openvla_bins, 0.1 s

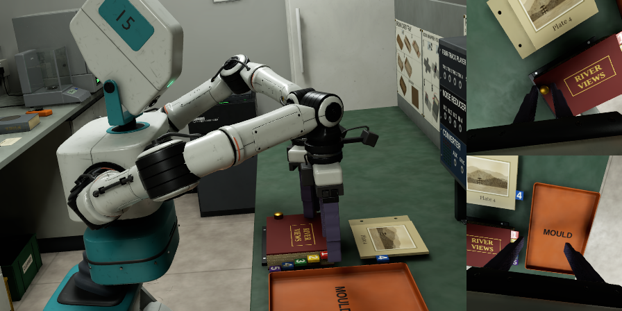R 186 164 1135, 12 95 29, -5 30 -95, 96. L 187 127 1424, 11 95 29, -42 31 -85, 31. Camera 608, -11 -95 -29

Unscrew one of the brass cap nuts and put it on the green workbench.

128 128 128 128 128 128 191 128 128 128 133 173 142 61
